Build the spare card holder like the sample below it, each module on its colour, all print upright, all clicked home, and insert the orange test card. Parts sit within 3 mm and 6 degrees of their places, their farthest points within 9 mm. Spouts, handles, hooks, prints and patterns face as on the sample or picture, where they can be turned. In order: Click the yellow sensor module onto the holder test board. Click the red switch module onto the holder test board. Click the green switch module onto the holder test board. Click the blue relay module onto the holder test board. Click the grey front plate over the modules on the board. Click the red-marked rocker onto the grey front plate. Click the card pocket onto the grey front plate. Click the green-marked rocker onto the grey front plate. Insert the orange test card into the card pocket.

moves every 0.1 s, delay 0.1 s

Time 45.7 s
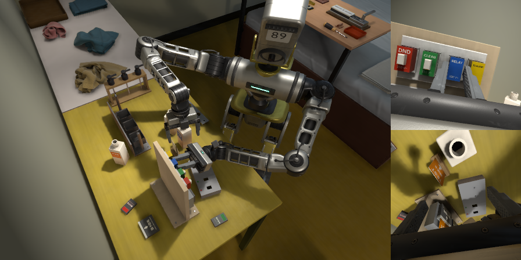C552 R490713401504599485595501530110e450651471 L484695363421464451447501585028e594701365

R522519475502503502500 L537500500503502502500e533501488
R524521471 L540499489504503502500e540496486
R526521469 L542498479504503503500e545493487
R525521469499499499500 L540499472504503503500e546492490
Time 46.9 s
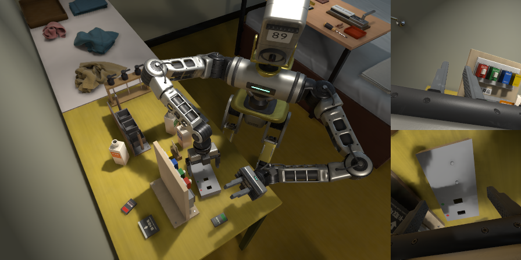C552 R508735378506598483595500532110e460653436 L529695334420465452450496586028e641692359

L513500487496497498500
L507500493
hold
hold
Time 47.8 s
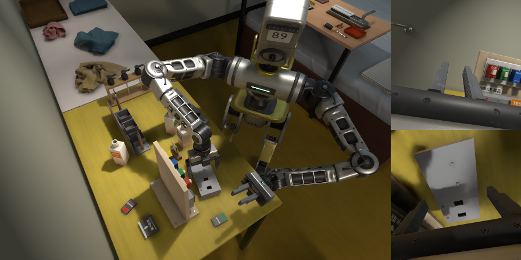C552 R508739377506598484595500532110e461656434 L532695330421464451447500585028e644691359

R501517497
R501513498500500500487
R501508499
hold
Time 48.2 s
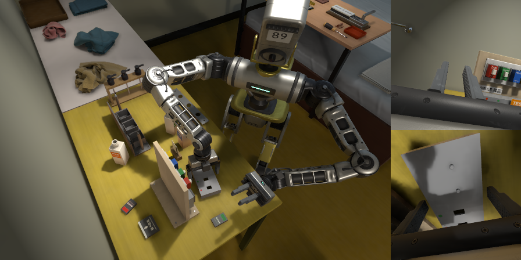C552 R509746376506598484595500532097e461659432 L532695330421464451447500585028e644691359

R500501499
R500500499500500501460
R500500500500500500460
R500500500500500500490
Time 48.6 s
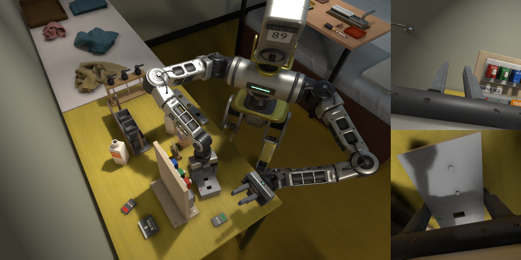C552 R509747376505598484595500532087e462659431 L532695330421464451447500585028e644691359

R500500500500500500490
R500500500500500500490
hold
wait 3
R500487500500499501500
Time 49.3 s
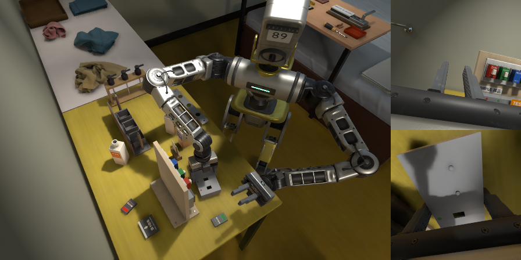C552 R509747376506598484595500532087e462659432 L532695330421464451447500585028e644691359

R500476500499499502500e501484505
R500473500496497506500e504478504
R498477500494494510500
R496481498493493513500
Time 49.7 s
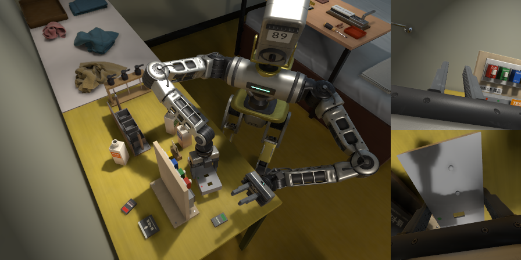C552 R508736376498598478593510537087e463652433 L532695330421464451447500585028e644691359

R495484497491493514500
R494485496490493514500
R492484496491493514500
R491483494491494515500
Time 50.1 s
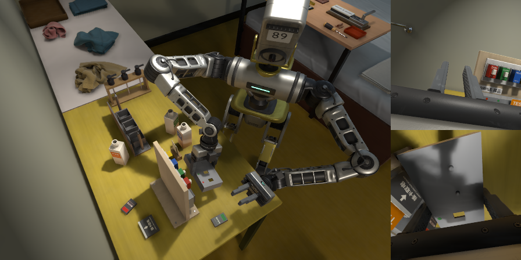C552 R506730374481592464584534543087e466645433 L532695330421464451447500585028e644691359

R490482493490495515500
R490482493489495515500
R490481493489496515500
R490480493490497515500
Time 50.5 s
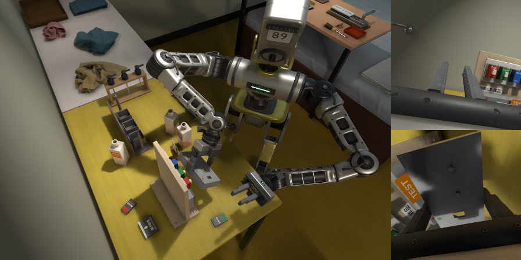C552 R502723372467580451572556542087e469641433 L532695330421464451447500585028e644691359

R491479493490497515500
R492479493490498515500
R494480493490499515500
R495480494490500516500
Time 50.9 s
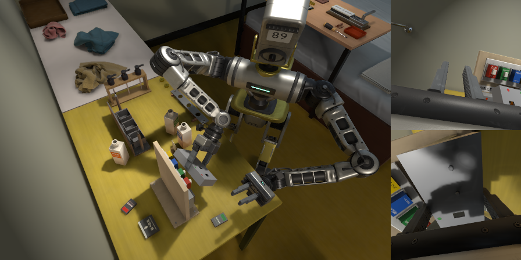C552 R498713368451560437553578533087e475636430 L532695330421464451447500585028e644691359

R496480495490500516500
R497481495490501516500
R498482496490502516500
R499483496491503516500
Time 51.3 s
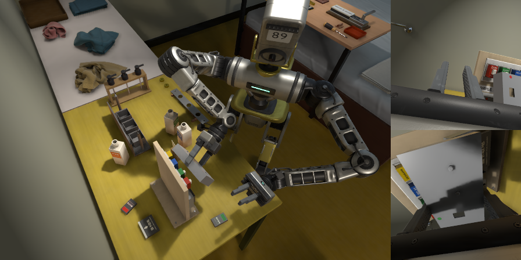C552 R496704366438536430532593519087e483633424 L532695330421464451447500585028e644691359

R499485497491503516500
R499486497491504515500
R498488497492504514500
R497489496493504513500
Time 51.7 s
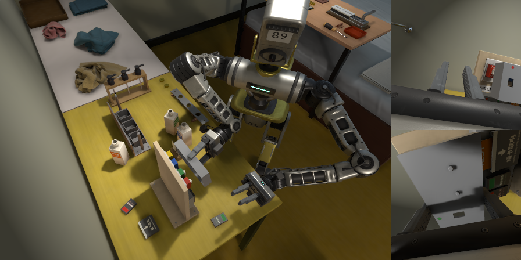C552 R496698365429512431511599506087e493635417 L532695330421464451447500585028e644691359

R495491494494504511500
R490495492497502506500
R487498492499501502500
R491499495
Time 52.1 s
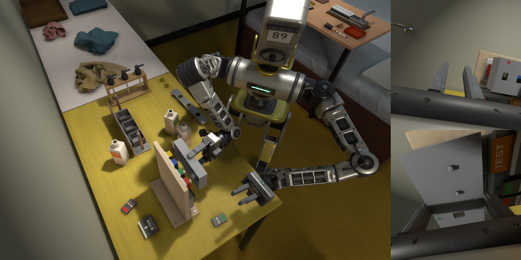C552 R492696361426500433500600500087e496636415 L532695330421464451447500585028e644691359

hold
hold
R500500500
R498500499
R491500495
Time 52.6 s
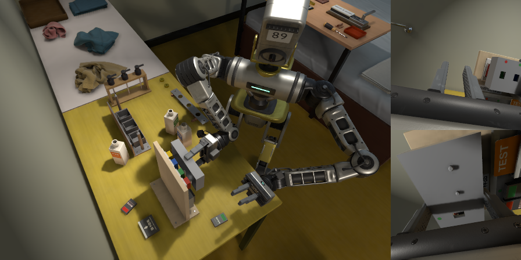C552 R491696361425500433500600500087e496636416 L532695330421464451447500585028e644691359

R484500491
R485500491
R490500494
R493500496
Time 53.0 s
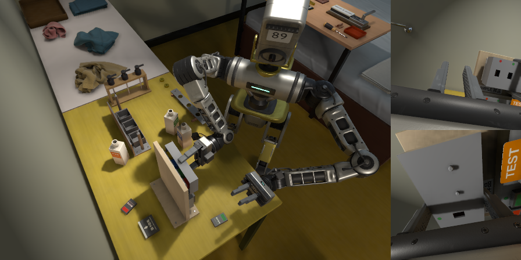C552 R485696357425500433501600500087e493635417 L532695330421464451447500585028e644691359

R494500497
R495500497
R496500497
R496500497
